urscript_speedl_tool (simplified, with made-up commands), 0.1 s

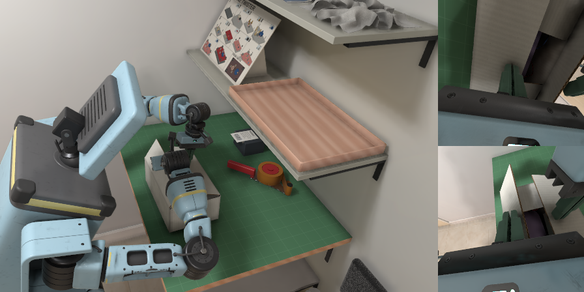R -147 835 1069, -32 58 75, 92 0 39, 3. L -60 877 1118, -16 97 -19, -86 -23 -46, 2. Base. Camera 1861, 4 58 82, 100 -7 0

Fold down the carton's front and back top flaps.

right: speedl(in_tool([-0.066, 0.096, 0.055, 0.00, 0.00, 0.00]), a=5)
right: rq_move(240)
left: speedl(in_tool([0.000, 0.000, 0.000, 0.00, 0.00, 0.00]), a=5)
left: rq_move(241)
set_base([0.000, 0.000, 0.00])
